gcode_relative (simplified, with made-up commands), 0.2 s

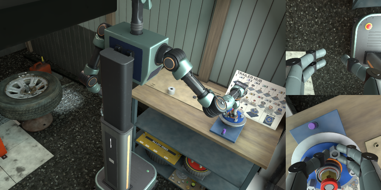R 417 -518 982, 3 8 -100, 31 95 9, 11, tips 0 -14 145, 12 14 146, -12 15 146. L 104 330 659, -2 12 -99, -8 -99 -12, 30, tips 0 24 145, 12 -23 147, -12 -23 147. Base. Camera -889 -731 2028, 64 45 -62, 61 -79 6

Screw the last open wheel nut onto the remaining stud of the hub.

T1 G91 G1 X-0.5 Y0.1 Z0.1 A0.0 B0.1 C-21.4 S0.0
T2 G91 G1 X0.0 Y0.0 Z0.0 A0.0 B0.0 C0.0 S29.7
